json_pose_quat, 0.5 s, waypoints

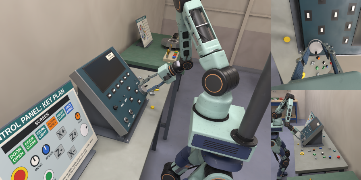R 369 -299 917, 71 -1 -71, 69 24 69, 55. Base. Camera 168 808 1480, 21 -86 -47, -96 -28 9
{"arm": {"position": [0.369, -0.299, 0.917], "rotation": [0.304, 0.572, 0.725, 0.234], "gripper": 0.055}, "base": [0.000, 0.000, 0.000]}

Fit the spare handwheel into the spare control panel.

{"arm": {"position": [0.371, -0.300, 0.915], "rotation": [0.305, 0.573, 0.724, 0.235], "gripper": 0.046}}
